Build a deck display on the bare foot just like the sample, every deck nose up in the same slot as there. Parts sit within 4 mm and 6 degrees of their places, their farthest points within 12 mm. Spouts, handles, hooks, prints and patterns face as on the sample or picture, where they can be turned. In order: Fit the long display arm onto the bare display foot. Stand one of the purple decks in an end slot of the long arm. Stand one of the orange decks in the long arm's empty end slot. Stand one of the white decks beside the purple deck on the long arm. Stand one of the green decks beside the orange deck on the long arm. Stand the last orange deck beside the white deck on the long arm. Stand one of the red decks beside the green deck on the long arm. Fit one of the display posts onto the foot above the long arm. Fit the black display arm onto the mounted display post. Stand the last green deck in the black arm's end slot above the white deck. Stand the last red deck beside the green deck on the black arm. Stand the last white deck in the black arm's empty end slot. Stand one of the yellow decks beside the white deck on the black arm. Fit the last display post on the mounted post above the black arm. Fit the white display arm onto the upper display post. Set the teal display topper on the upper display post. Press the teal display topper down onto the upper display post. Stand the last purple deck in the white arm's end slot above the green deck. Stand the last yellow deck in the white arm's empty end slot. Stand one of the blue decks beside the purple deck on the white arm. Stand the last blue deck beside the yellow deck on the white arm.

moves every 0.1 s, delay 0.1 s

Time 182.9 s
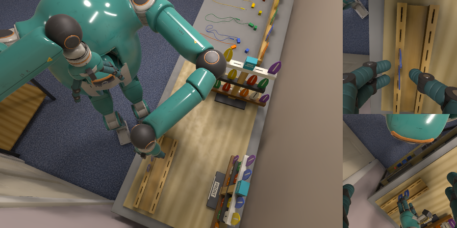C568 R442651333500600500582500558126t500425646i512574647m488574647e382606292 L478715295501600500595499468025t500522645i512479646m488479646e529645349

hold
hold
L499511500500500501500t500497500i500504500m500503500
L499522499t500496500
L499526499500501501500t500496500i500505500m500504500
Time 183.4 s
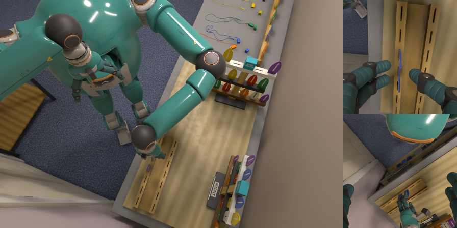C568 R442651333500600500582500558126t500425646i512574647m488574647e382606292 L478717295500600500595500468024t500521645i512480646m488479646e529646349

L500523499t500496500i500505500m500504500
L500517500t500496500i500505500
L500510500t500496500i500505500m500504500
L500504500t500496500i500505500
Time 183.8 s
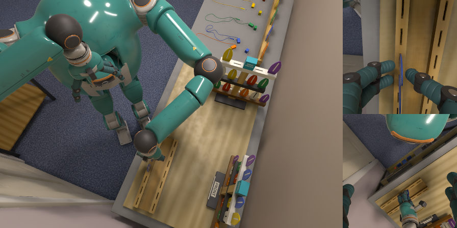C568 R442651333500600500582500558126t500425646i512574647m488574647e382606292 L478727294499600500594501467014t500516645i512486646m488484646e528652348

Lt500496500i500505500m500504500
L500500500t500496500i500505500m500504500
Lt500496500i500505500
Lt500496500i500504500m500504500
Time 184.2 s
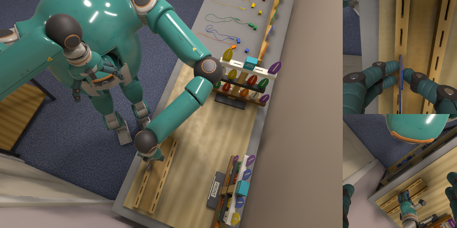C568 R442651333500600500582500558126t500425646i512574647m488574647e382606292 L478728295499600500594501467004t500511645i512492647m488488646e528653348

L500498500t500498501i500501500m500504501
L500489500t500501500m500504500
L502478501500501500500i500500499m500505500
L512470508500505500500t500495498i500504498m500502499
